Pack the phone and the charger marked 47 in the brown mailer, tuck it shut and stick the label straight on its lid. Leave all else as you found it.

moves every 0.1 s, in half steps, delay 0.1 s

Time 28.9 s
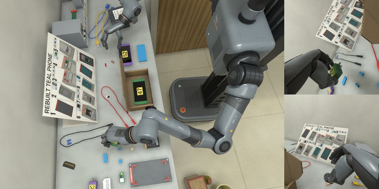C570 R451700391487580442404475488048t517515623i526579625m506579625r484580621e541677487 L464695267475592471595517473032t517478623i526429625m506431624r486436621e574700264

L532478516501496498500m500501500
L514490507t501492498i499507498
Lt501495499i500506498m500500501
Lt501496500i500505499m500499501
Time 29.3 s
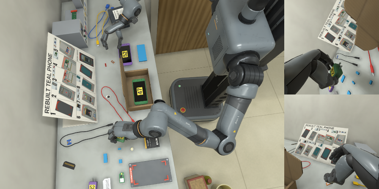C570 R451700391487580442404476488048t517515623i526579625m506579625r484580621e541677487 L468692269476592470595517475032t517479623i526429625m506431624r486436621e576700263

Lt501495499
Lt501493499i500506499 B499500500
Lt501494499i500505499 B490500500
Lt501495499 B476500501
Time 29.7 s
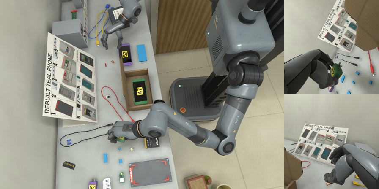C570 R452700391487580442404476488048t517515623i526579625m506579625r484580621e542677487 L468693269476593471595516475033t517479624i526429625m506430625r486436621e577700263

B461500501
Lt501496499 B452500501
Lt501494499 B452500501
Lt501492499i500506499m500501499 B460500501
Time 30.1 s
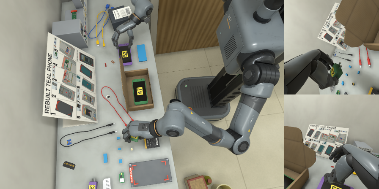C570 R472699391487580442404475488048t517515623i526579625m506579625r484580621e561677488 L489692270476592470595517475033t517480623i526429625m506430625r486436621e596700264

Lt501490499i499507499 B474500501
hold
Li499508499m500502500
L494504500t501493499i499507498m500501500
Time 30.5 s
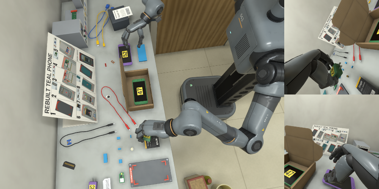C570 R478700391487580442404475488048t517515623i526579625m506579625r484580621e567677488 L495692270476592470595517475032t517478624i526429625m506431624r486436621e603700264

Lt501495499
Lt501496499i500505499m500499500
hold
Lt501494499i500505499
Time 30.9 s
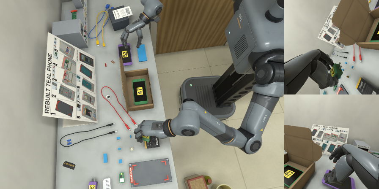C570 R478700391487580442404475487048t517515623i526579625m506579625r484580621e567677488 L495692270476592470595517475033t517479623i526429625m506431624r486436621e603700264

Lt501492499i499507499m500501500
Lt501490499
Li499508499
R500498500 L502500505t502492499i499507498
